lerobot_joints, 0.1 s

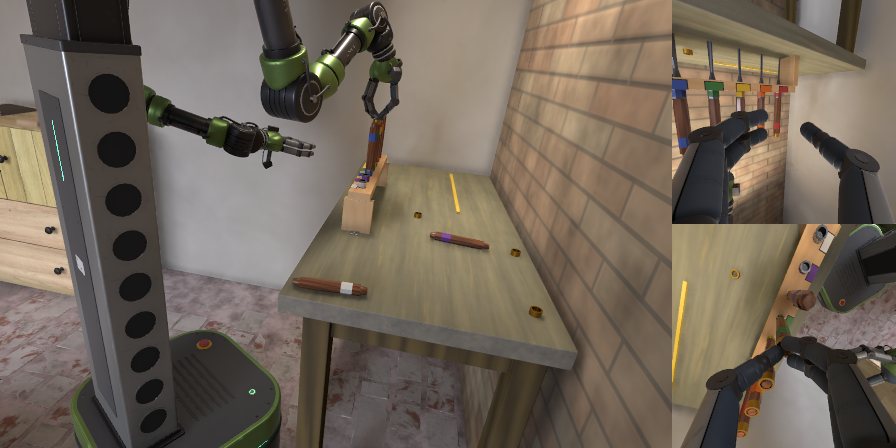R joints -12 15 110 -22 -95 -149, 556 -160 1028, -6 3 -100, -88 47 6, 0, tips 0 -9 144, 12 6 144, -12 10 145. L joints -43 -19 92 -92 -59 7, 481 43 900, 91 -38 -19, 40 92 4, 35, tips 0 27 146, 12 -26 146, -12 -25 147. Torso joints 698. Base. Camera -363 -863 1181, 68 61 -39, 69 -72 8
{"right_j1.pos": -11.5, "right_j2.pos": 15.0, "right_j3.pos": 110.4, "right_j4.pos": -22.3, "right_j5.pos": -95.4, "right_j6.pos": -148.5, "right_grip.pos": 0, "right_thumb_x.pos": 0.0, "right_thumb_y.pos": -9.3, "right_thumb_z.pos": 143.8, "right_index_x.pos": 11.5, "right_index_y.pos": 5.6, "right_index_z.pos": 143.9, "right_middle_x.pos": -11.5, "right_middle_y.pos": 9.8, "right_middle_z.pos": 144.9, "left_j1.pos": -42.7, "left_j2.pos": -18.8, "left_j3.pos": 92.2, "left_j4.pos": -92.0, "left_j5.pos": -59.5, "left_j6.pos": 6.6, "left_grip.pos": 28, "left_thumb_x.pos": 0.0, "left_thumb_y.pos": 26.9, "left_thumb_z.pos": 145.7, "left_index_x.pos": 11.5, "left_index_y.pos": -25.7, "left_index_z.pos": 146.3, "left_middle_x.pos": -11.5, "left_middle_y.pos": -25.5, "left_middle_z.pos": 146.6, "t1.pos": 697.9, "forward.pos": 0.0, "left.pos": 0.0, "turn_left.pos": 0.0}

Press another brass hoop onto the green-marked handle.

{"right_j1.pos": -11.6, "right_j2.pos": 15.4, "right_j3.pos": 111.1, "right_j4.pos": -22.5, "right_j5.pos": -96.5, "right_j6.pos": -149.0, "right_grip.pos": 0, "right_thumb_x.pos": 0.0, "right_thumb_y.pos": 2.1, "right_thumb_z.pos": 139.0, "right_index_x.pos": 11.5, "right_index_y.pos": 0.9, "right_index_z.pos": 142.1, "right_middle_x.pos": -11.5, "right_middle_y.pos": 0.6, "right_middle_z.pos": 142.0, "left_j1.pos": -42.7, "left_j2.pos": -18.8, "left_j3.pos": 92.3, "left_j4.pos": -92.0, "left_j5.pos": -59.5, "left_j6.pos": 6.5, "left_grip.pos": 28, "left_thumb_x.pos": 0.0, "left_thumb_y.pos": 26.8, "left_thumb_z.pos": 145.8, "left_index_x.pos": 11.5, "left_index_y.pos": -25.2, "left_index_z.pos": 146.5, "left_middle_x.pos": -11.5, "left_middle_y.pos": -25.0, "left_middle_z.pos": 146.5, "t1.pos": 697.7, "forward.pos": -0.1, "left.pos": 0.1, "turn_left.pos": 0.0}
